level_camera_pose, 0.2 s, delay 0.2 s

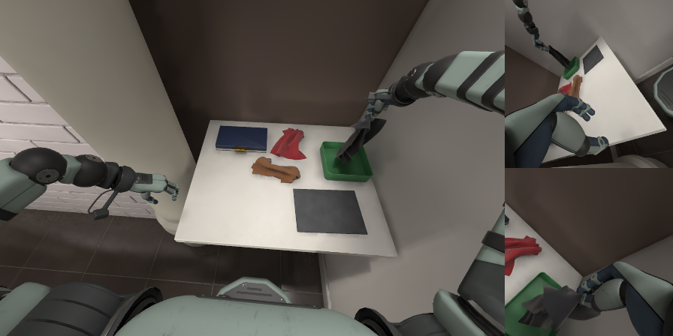R 372 398 483, 0 100 0, 20 0 98, 0, tips 9 32 105, 19 41 105, 5 45 106, -9 36 47. L -261 517 257, 1 100 1, -94 1 -33, 40, tips 13 -13 105, 20 -65 106, 5 -65 105, -8 -34 56. Base. Head 5 54. Camera 670, 0 81 58, 100 0 0
R593600371500600500520500598000t500500500i500500500m500500500r500500500 L435629314501600501406501467040t500500500i500500500m500500500r500500500 B500500500 E500500

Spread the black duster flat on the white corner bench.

R584596367499600500506500600000t508535481i496486492m498482489r500500501 Lr500500499
